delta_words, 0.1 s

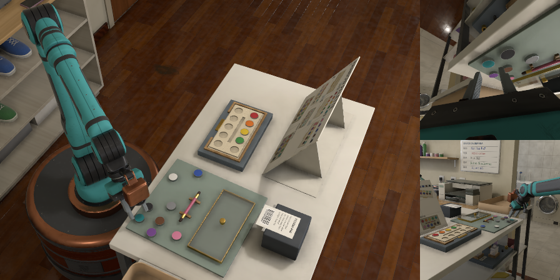R -214 1279 819, 33 83 -45, 80 0 60, 38. Camera 1328, 0 76 65, 100 0 0

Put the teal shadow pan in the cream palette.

R right 1 down 4 near 1
